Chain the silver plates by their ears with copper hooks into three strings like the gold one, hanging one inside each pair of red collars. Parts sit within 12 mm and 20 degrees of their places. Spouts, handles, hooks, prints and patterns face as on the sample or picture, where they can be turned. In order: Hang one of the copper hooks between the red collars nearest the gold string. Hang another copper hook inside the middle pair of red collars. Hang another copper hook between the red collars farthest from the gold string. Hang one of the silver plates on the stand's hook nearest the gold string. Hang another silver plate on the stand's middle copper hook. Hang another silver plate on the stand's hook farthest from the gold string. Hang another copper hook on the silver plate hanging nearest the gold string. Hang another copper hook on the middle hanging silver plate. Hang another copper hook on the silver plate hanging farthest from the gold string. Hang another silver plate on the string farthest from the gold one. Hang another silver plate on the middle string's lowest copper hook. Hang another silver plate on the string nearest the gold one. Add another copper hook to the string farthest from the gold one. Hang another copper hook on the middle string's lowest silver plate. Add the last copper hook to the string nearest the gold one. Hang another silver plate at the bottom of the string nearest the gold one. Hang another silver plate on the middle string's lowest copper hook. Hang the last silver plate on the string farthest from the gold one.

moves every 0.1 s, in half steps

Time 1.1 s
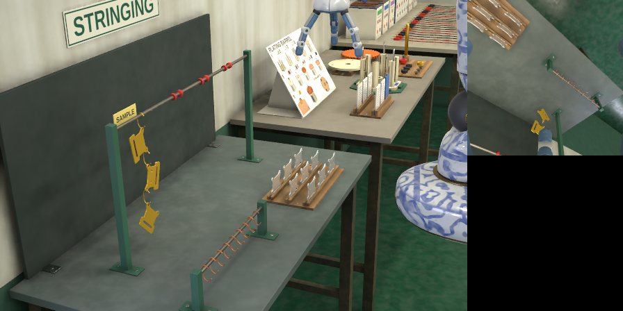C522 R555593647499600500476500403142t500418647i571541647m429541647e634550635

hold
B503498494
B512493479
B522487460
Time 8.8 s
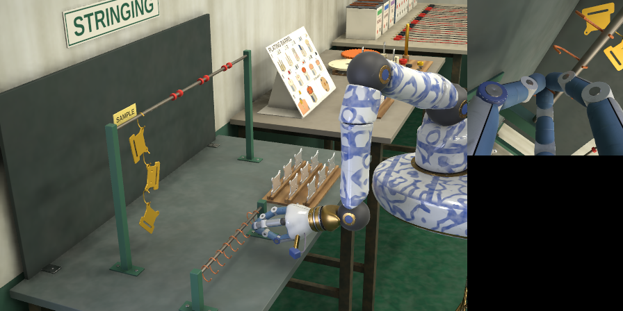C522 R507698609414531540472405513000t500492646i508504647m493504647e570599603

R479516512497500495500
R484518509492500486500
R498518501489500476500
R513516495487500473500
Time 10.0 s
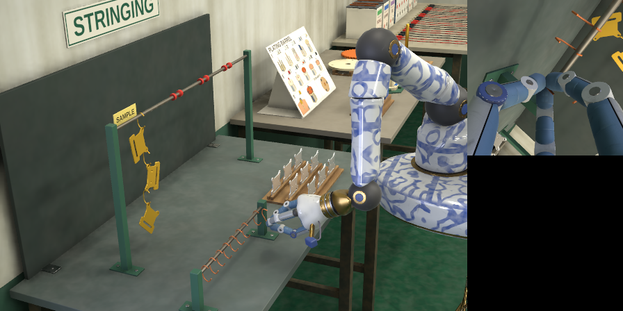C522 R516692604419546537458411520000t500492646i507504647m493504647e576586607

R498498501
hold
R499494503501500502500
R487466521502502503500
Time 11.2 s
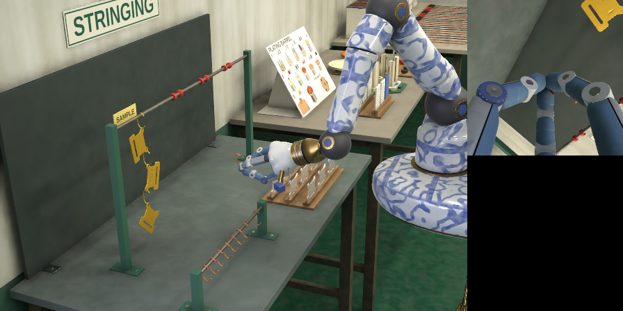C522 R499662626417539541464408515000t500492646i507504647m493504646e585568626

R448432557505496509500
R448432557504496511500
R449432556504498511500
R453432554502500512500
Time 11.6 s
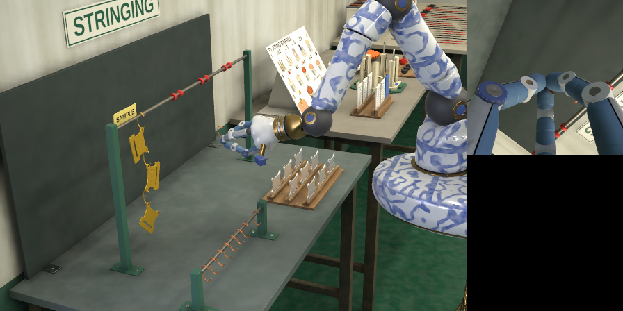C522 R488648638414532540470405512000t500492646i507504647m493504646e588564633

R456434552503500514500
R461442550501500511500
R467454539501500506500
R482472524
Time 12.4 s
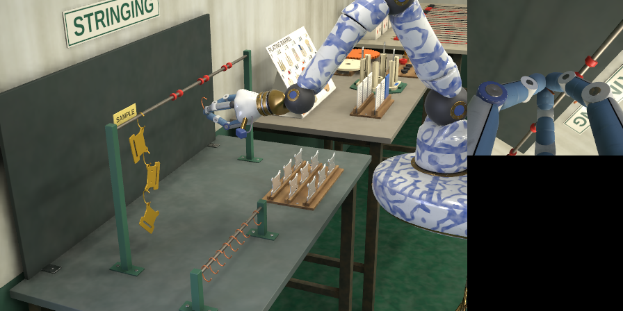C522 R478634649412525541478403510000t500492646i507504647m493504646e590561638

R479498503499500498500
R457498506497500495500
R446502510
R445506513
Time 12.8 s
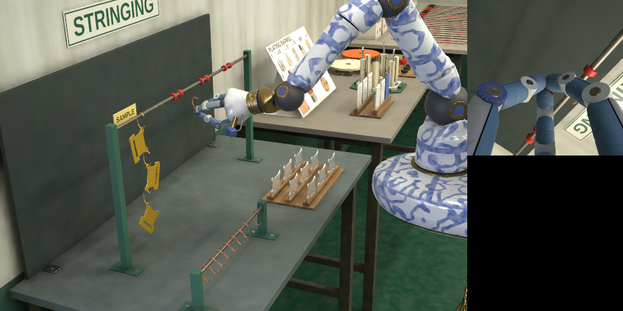C522 R471634651413527541475404512000t500492646i507505646m492504647e586564638

R447508516m503499498
R452508516
R457504518
R463498516
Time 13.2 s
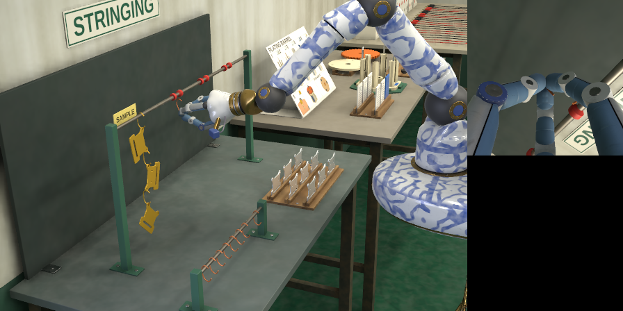C522 R461636654413527541475404511000t500492646i507505646m493504647e579569639

R471488514
R480480509
R491476505
R500476500
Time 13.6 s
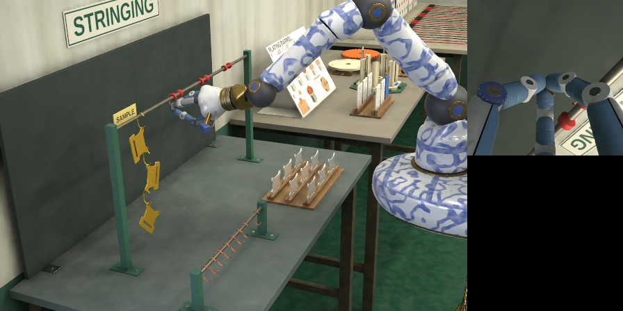C522 R456632656413527541476404511000t500492646i507505646m493504647e578570639

R508482498
R513488495
R515494494502500503500
R513500495502500508500
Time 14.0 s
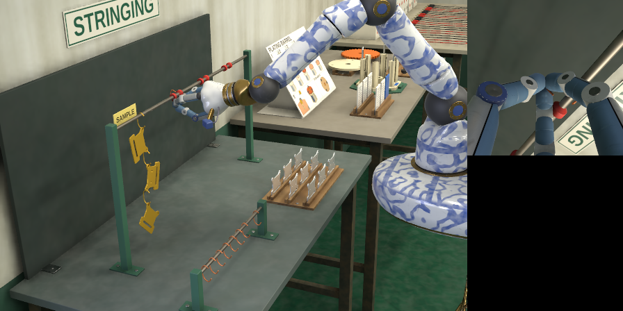C522 R458630655412526541476403511000t500492646i507504646m493504647e580568639

R507510496504500511500
R504514495506500510500i498499499
R502510496504500507500t500501500i499500500m501500500
Rt500499500i501500500m499500500
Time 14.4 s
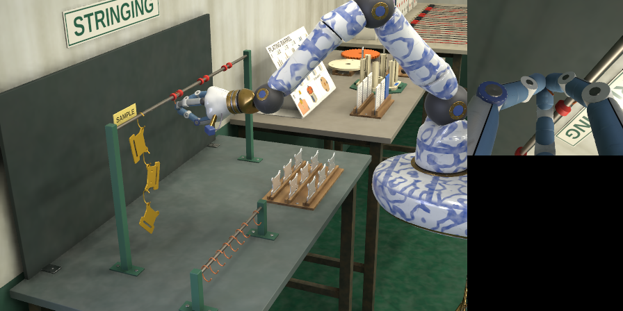C522 R459632654411519541483402508000t500492646i507505647m492504647e579569638

Rt500498500i501501500m499501500
Rt500497500i502501500m498501500
Rt500497500i502501500m498502500
Rt500495500i505503500m495503500
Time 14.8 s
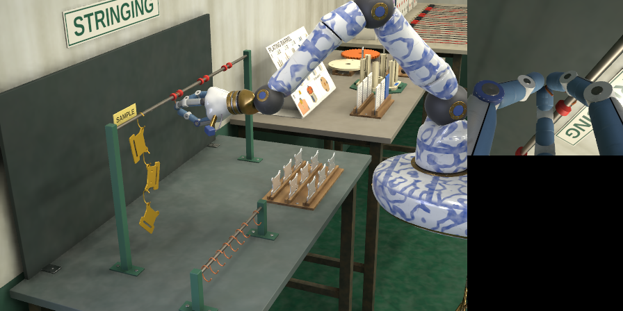C522 R459632654411519541483402508005t500490646i509505647m491505647e578569638

Rt500495500
hold
hold
Ri501500500
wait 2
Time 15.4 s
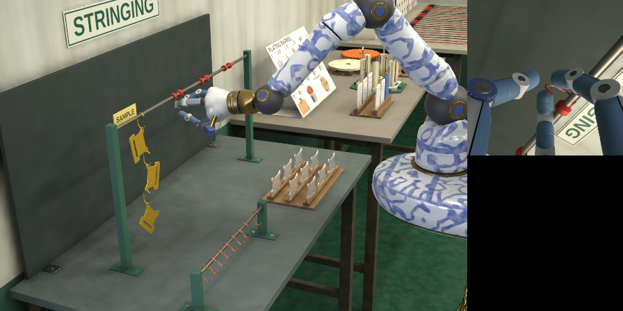C522 R459632654411519541483402508015t500485646i513508647m486508647e578569638

R518500492
R537500484
R552502475
R558508472499500503500
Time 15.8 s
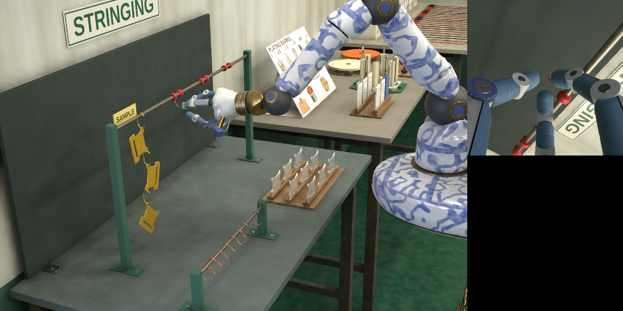C522 R466632651411519541483402508015t500485646i513508647m486508647e582567638

R563526464498502505500
R565544456497502506500t500497500i502501500m498501500
R565560452495500507500t500494500i505503500m495503500
R565568452496498509500
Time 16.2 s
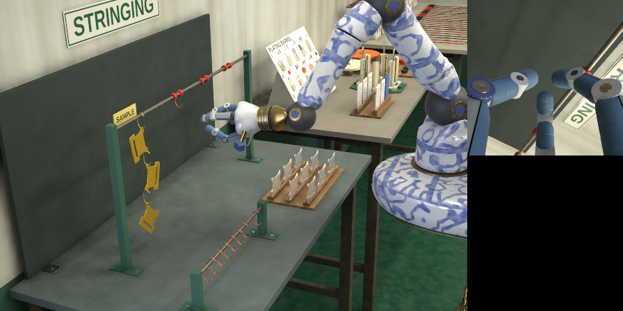C522 R479640643410516541487401510019t500482646i515509647m485509647e584566634

R565570449
R567570448499498503500
R568570450500496500500
R568570450502494499500
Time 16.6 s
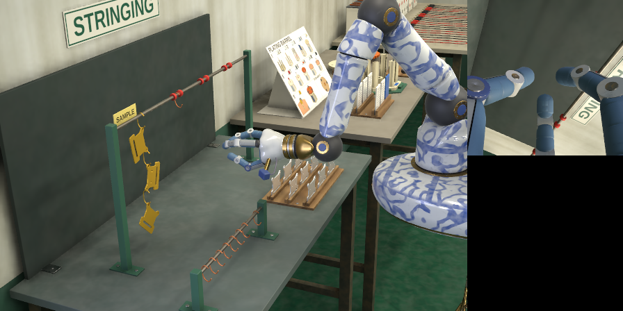C522 R493655632409514539490401511026t500479646i518510647m482511647e579572626

R565570449502496496500
R563570448501498493500
R559574450501498490500
R557578451500500488500
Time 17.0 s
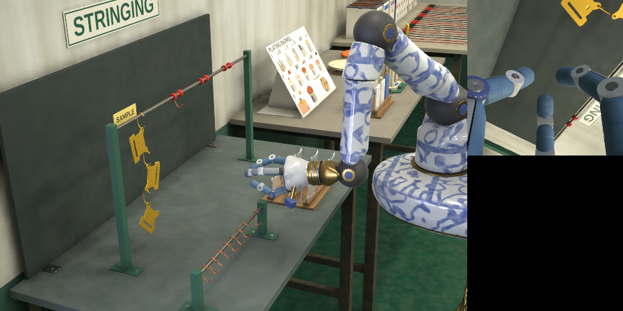C522 R506670621408517536485402510027t500479646i518511647m481511647e576580616

R551582452499502487500
R543584455498504485500
R529580463498506485500
R513574474498506488500
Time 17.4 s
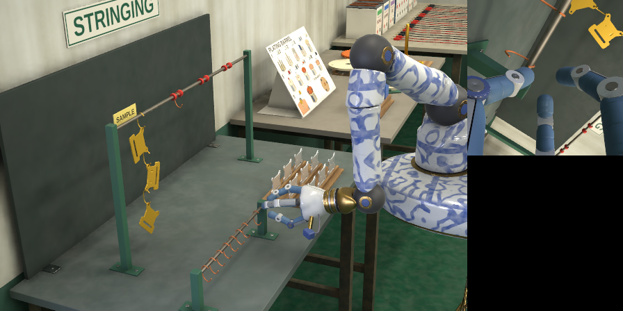C522 R516688612412526539476404511027t500479646i518511647m481511647e572592607

R494562490497504490500
R481548504
R483526507
hold
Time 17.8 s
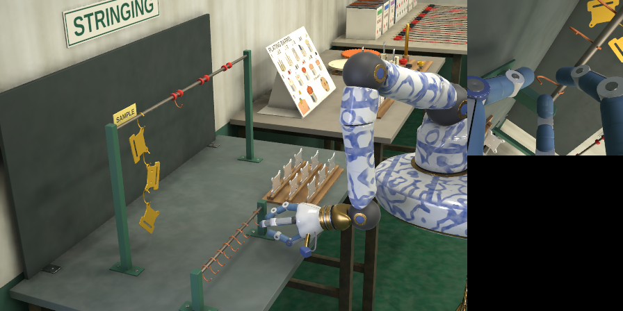C522 R514698611414530540472405513027t500479646i518511647m481511647e569600605

hold
hold
R497504511499508498500t500503500i497499500m503498500
R491510521499514498500t500505500i496497500m505497500
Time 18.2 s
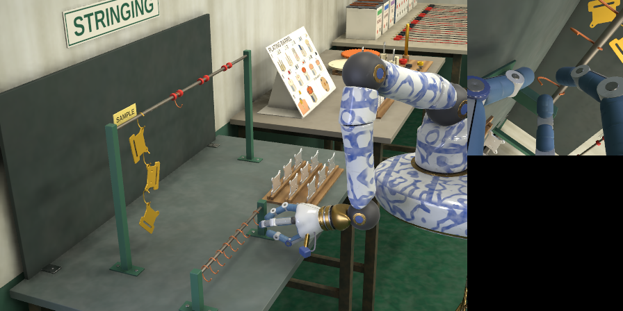C522 R513698612414531541472405514026t500479646i518510647m482510647e568600605

R488512523500516500500i496497500
R487512517500514500500t500505500i496497500m504498500
R486508512500514500500t500502499i497498498m504498498
R487506510500512500500t500502500i498499500m502499500
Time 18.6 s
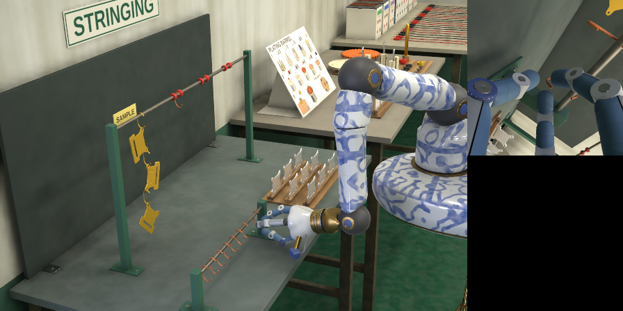C522 R511701616420531551474405517014t500485646i513507646m487507647e566603606

R488504507500508500500t500502500i497499499m503498499
R490504506
Rt500501500i499500500
Rt500499500i501500500m499501500
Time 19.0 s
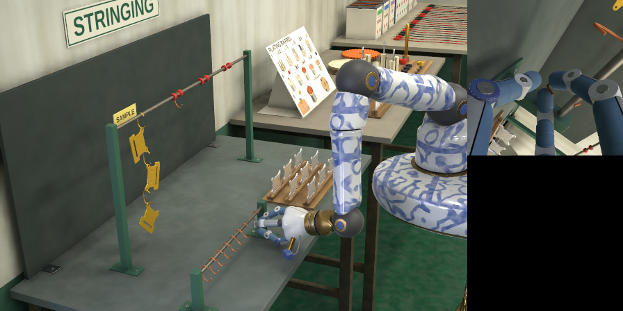C522 R509702618421531553474405518009t500487646i511506646m489506646e565604607

Rt500499500i501501501
Rt500504501i497498501m503498501
Rt500504500
Rt500505500i496497500
Rt500506500i495497500m505497500
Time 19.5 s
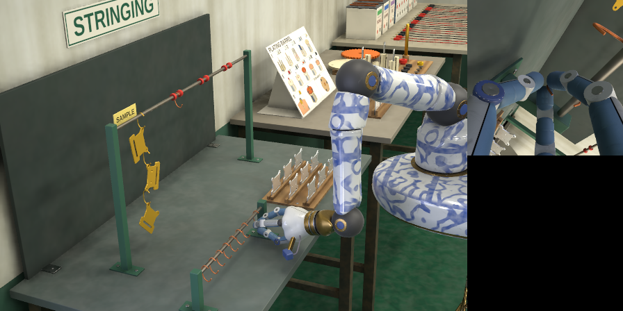C522 R509702618421531553474405518004t500490647i509505647m492505647e565604607

Rt500505500i495497500m505497500
Rt500501500i498499499m503499499
R500494500500498500500t500501498i496498497m504498497
R501488497500492500500
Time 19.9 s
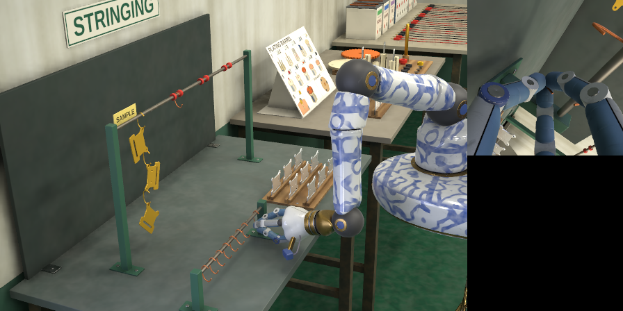C522 R509701617421531553474405517000t500492647i508504647m493504648e565604607

R502484496500486500500
R507484496500482500500i497499498m503499498
R508486498500484500500
R510490497500486500500
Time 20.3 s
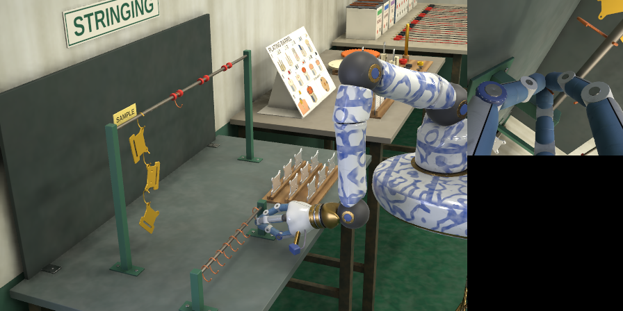C522 R510698616416531544472405514000t500492646i508504647m493503647e567599608

R508492498
R508494498500496500500
R499500498
R483508498
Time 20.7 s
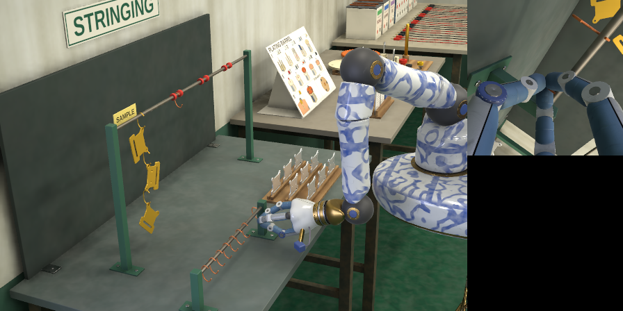C522 R511697616414531540472405513000t500492646i508504647m493503647e568598608

R475516500498500497500
R477518499494500490500
R487518498492500482500
R503518494488500475500
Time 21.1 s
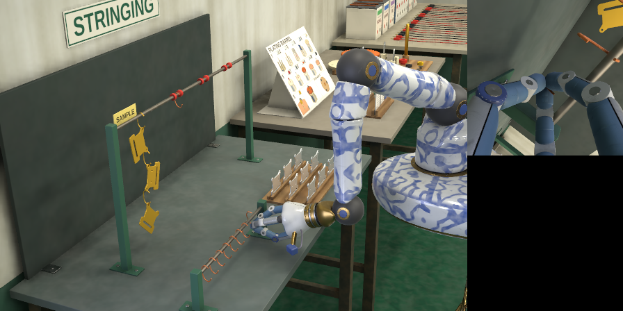C522 R506701615416538539466408516000t500492646i508504647m493503647e566598610

R522514490487500473500
R535504485488500475500
R542492481493500483500
R544482480497500495500
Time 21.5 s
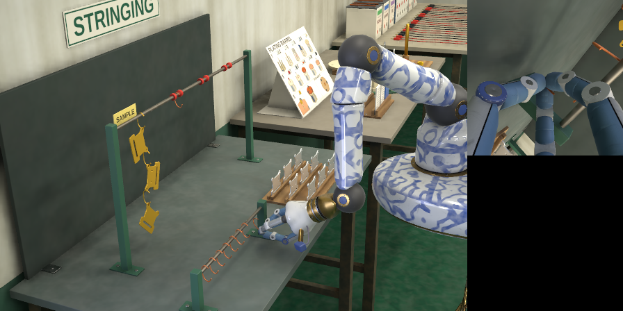C522 R513703612424554535451416523000t500492646i508504647m493503647e568591614

R538464481504500507500
R527442487509500516500
R517444493507500517500
R505470497
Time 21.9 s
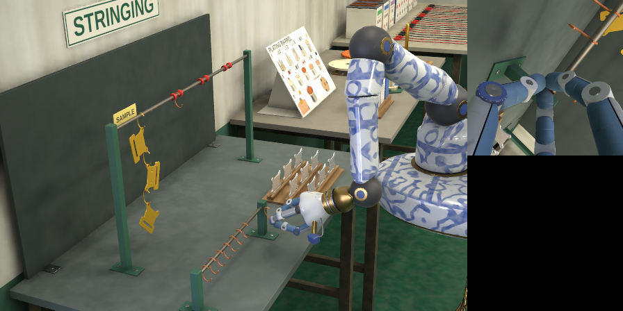C522 R519693609420547537458412520000t500492646i508504647m493503647e573586611

R500492500
hold
hold
R494470531497506499500
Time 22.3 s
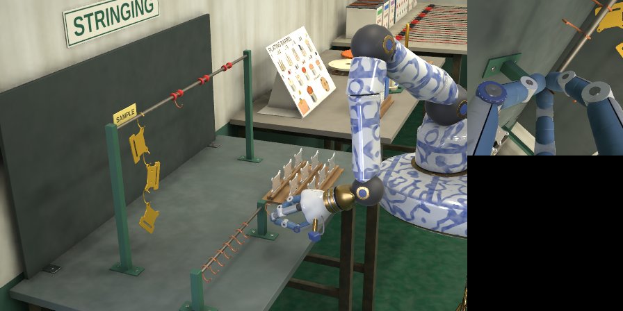C522 R519692609419546537459411520000t500492646i508504647m493503647e574586611

R487440562492510498500
R481424580488510495500
R478428579490508494500
R474432579494506497500
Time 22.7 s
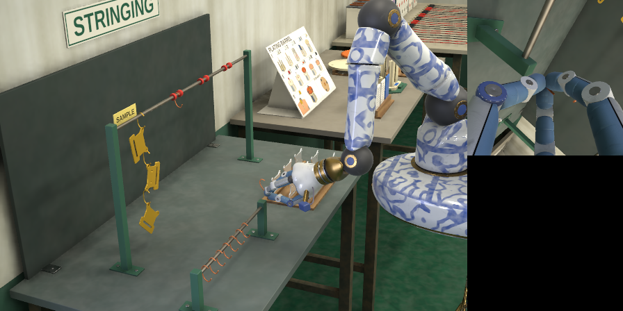C522 R515678623423550539458414528000t500492646i508504647m493503647e581571625

R471434583496504498500
R470438584
R468440585501500502500
R468442585505500504500
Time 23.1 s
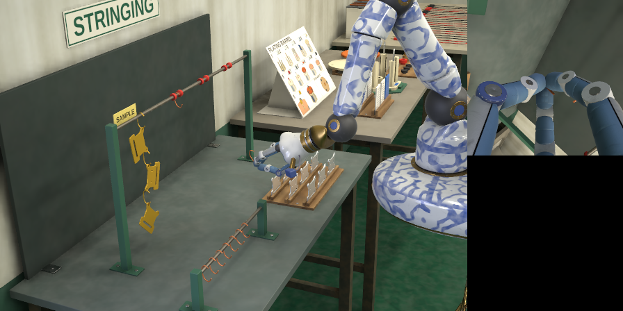C522 R509665641424551539458414530000t500492646i508504647m493503647e590562637

R468442585506498506500
R468444585508496509500
R471442586511496512500
R472442585513496515500
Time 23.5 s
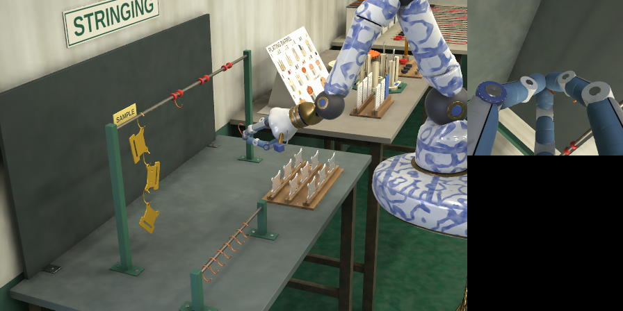C522 R502653659420545540462411524000t500492646i508504647m493503647e596557645

R476440583514496520500
R479440581516496523500
R482442577516496523500
R481448564513496518500
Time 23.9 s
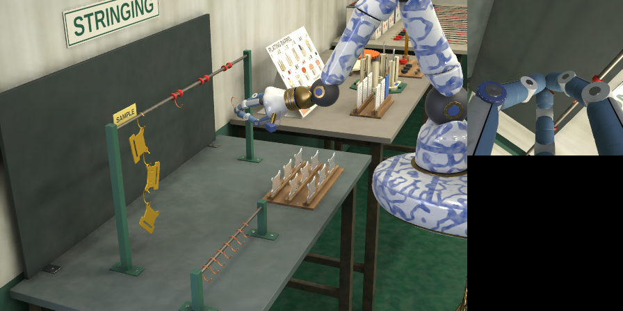C522 R497640676413528542475404513000t500492646i508504647m493503647e599556650

R480454550507498512500
R486472528
hold
R499500503501500502500
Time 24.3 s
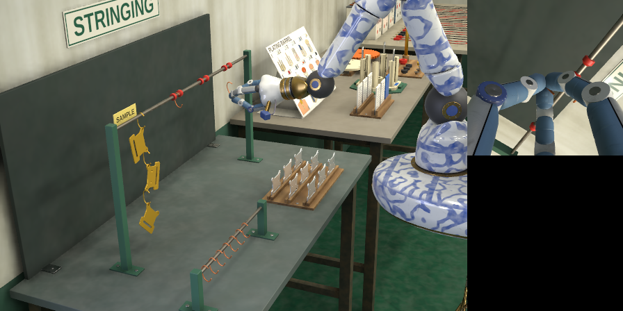C522 R494634683412522542480402510000t500492646i508504647m493503647e600556652

R500500500
hold
R497500499
R478500506499500498500
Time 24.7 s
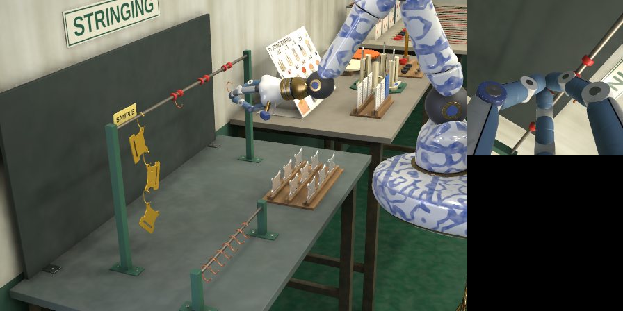C522 R494634683412521542481402509000t500492646i508504647m493503647e599556652

R457500513
R444502515
R443508514
R447508512500498500500
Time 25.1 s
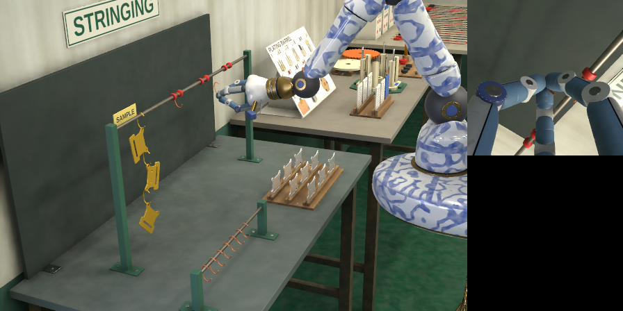C522 R484634686412522542480403510000t500492646i508504647m493503647e593559653

R451508514
R457504518
R463498516
R471488514
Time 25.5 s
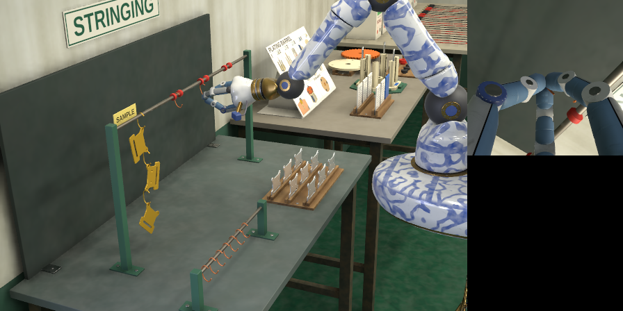C522 R474635689412522541480403509000t500492646i508504647m493503647e586563655

R481480511
R491476505
R502476499
R510482497
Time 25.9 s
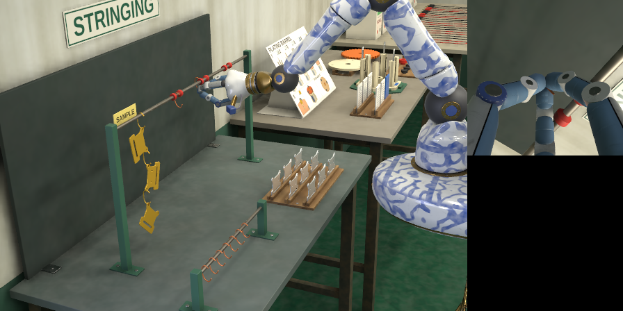C522 R472631690411522541480403510000t500492646i508504647m493503647e587562655

R513488495
R513494495502500503500
R513502495504500507500t500501500i497498498m503501499
R508512498506502510500
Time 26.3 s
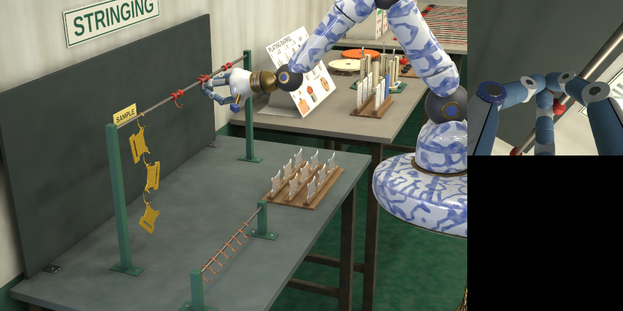C522 R475630689411520541482402508000t500492646i508504646m493503647e589561655

R503514498504500511500i497498499
R502510496502500508500t500500499i499500500m501499500
R502502499502500503500i500501500m499500500
Rt500499500i501501500m499500500
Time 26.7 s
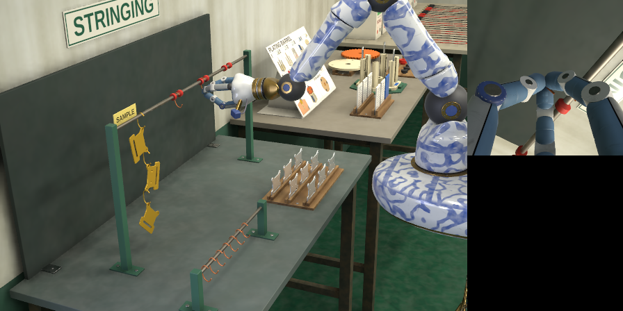C522 R475632689410514542487401506001t500492646i508504647m493504647e586563655

Rt500498500i502501499m498501499
Rt500497500i502502499m498501499
Rt500494500i505503500m495503500
hold
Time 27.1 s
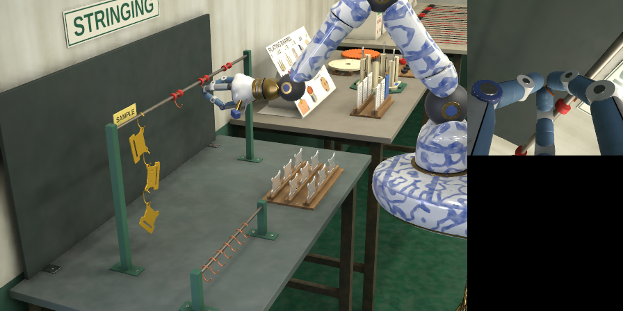C522 R475632689410514542488401506007t500489646i510506646m490505646e586563655

hold
Ri501501500
Rm499501500
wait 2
R518500492
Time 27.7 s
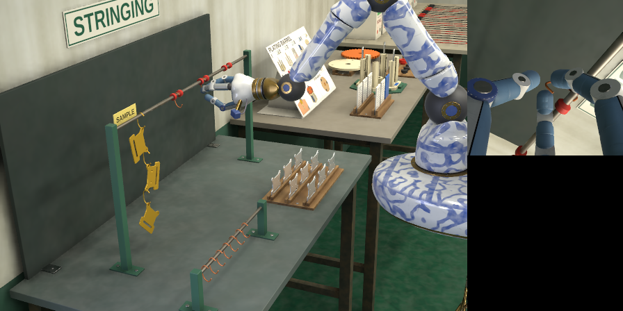C522 R475632689410514542488401506014t500485646i513507646m487507647e586563655

R538502483
R551502473
R553506463498500501500
R548520447496502500500
